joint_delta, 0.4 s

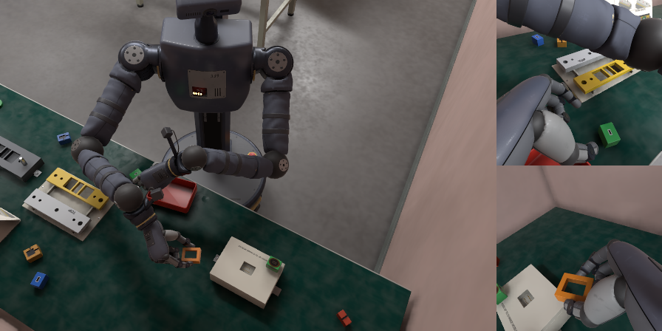R joints 65 28 -49 84 63 -55 62, 682 -29 159, 3 76 -64, 100 -4 0, 18, tips 15 24 124, 15 69 125, 6 45 62, -10 42 56, -22 41 51. L joints 53 3 -54 102 63 -72 43, 398 -195 104, -47 -44 -77, -68 73 0, 36, tips 15 -12 124, 15 -82 125, 6 -43 74, -10 -40 66, -22 -39 59. Torso joints 522. Camera 1066 70 1198, -54 5 -84, 2 100 5

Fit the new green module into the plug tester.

R500500500500500500500485t504540483i508459480m500499501r500500500l500500500 L449484451502437541509499t500500500i500500500m500500500r500500500l500501499
